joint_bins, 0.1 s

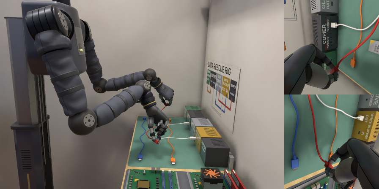R joints 17 9 -44 102 -11 -101 -8, 445 -127 83, -7 -68 -73, 77 43 -48, 1, tips 15 36 124, 16 58 126, 7 44 63, -10 41 57, -21 41 51. L joints 12 21 -14 103 1 -74 -31, 553 306 119, 18 62 -76, -82 52 23, 1, tips 16 -36 123, 16 -59 124, 7 -45 62, -10 -43 55, -22 -42 50. Torso joints 820. Base. Camera 341 -974 466, 5 97 -22, 100 -4 2

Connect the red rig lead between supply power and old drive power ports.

136 130 130 126 144 124 118 0 128 128 128 128 128 128 128 128 128 128 128 128 128 128 128 133 127 123 124 136 130 119 0 129 125 127 129 131 127 128 128 128 128 128 128 128 128 128 128 128 128 128
